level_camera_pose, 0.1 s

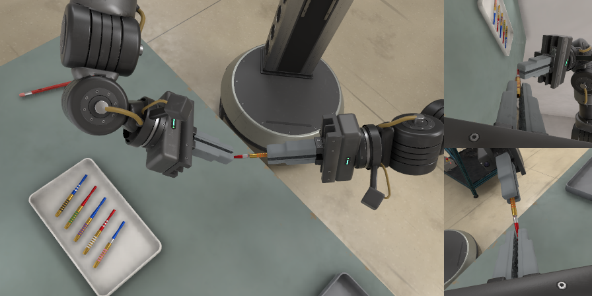R 61 503 223, 86 51 -6, -1 -11 -99, 3. L 141 495 224, -97 26 -2, -25 -93 29, 5. Camera 636, 10 90 42, 99 -11 0
R515626306586551494499489401003 L535624306403526498475407529005

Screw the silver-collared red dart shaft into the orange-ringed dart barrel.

R515625306586551494500489401018 L535624306403525498475407528000
